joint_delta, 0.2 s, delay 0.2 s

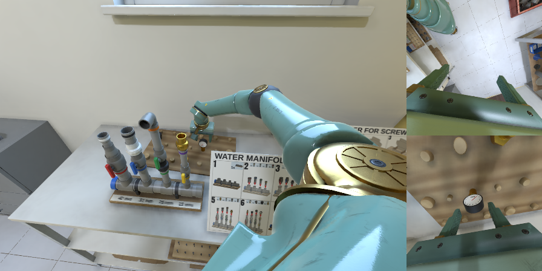R joints 85 51 -113 60 -113 65 -127, 544 -512 89, 14 -22 -97, 82 57 -1, 62. L joints 125 10 63 92 7 135 15, 212 580 529, 0 0 -100, 0 100 0, 110. Torso joints 395. Base. Head -46 40. Camera 107 -61 641, 53 -55 -64, -72 -70 0

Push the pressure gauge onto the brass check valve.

R463480509463512468503500 B500500500
